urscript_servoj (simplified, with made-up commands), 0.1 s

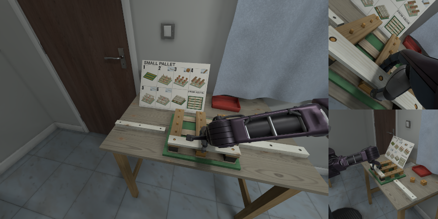R joints 120 47 -130 134 54 -70 107, 445 -156 68, 0 0 -100, 98 -20 0, 46, tips 12 10 104, 20 68 105, 6 69 105, -8 34 56, -18 33 50. Torso joints 547. Base. Camera 137 -2 485, 79 0 -61, 0 -100 0
servoj([2.0915, 0.8238, -2.2694, 2.3379, 0.9354, -1.2195, 1.8592])
rq_move(108)
set_thumb([0.012, 0.010, 0.104])
set_index([0.020, 0.068, 0.105])
set_middle([0.006, 0.069, 0.105])
set_ring([-0.008, 0.034, 0.056])
set_little([-0.018, 0.033, 0.050])
set_torso([0.547])
set_base([0.000, 0.000, 0.0000])

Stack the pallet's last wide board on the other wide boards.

rq_move(139)
set_thumb([0.012, 0.015, 0.104])
set_index([0.020, 0.063, 0.105])
set_middle([0.006, 0.064, 0.105])
set_ring([-0.009, 0.034, 0.056])
set_little([-0.018, 0.032, 0.051])
